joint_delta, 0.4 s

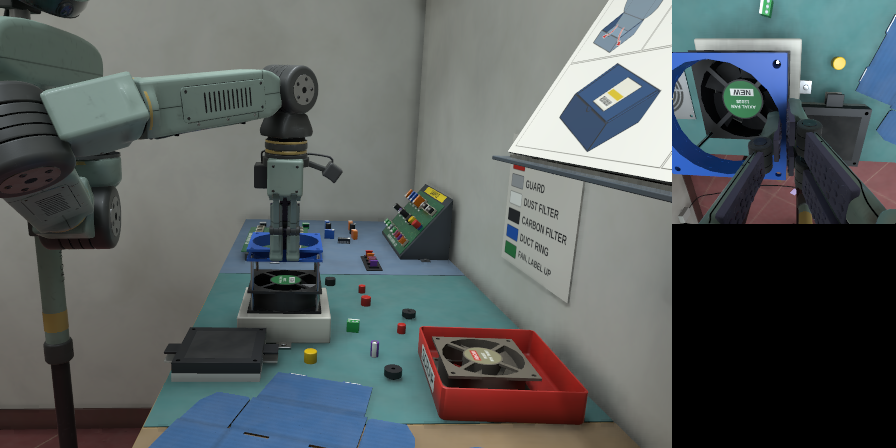R joints 83 111 -65 121 -56 96 45, 568 -78 153, 0 7 -100, 1 -100 -7, 3. Torso joints 565. Base. Camera 592 -880 366, 7 98 -21, 100 -6 3

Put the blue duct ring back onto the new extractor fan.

R501488480519481483504497 B500500500
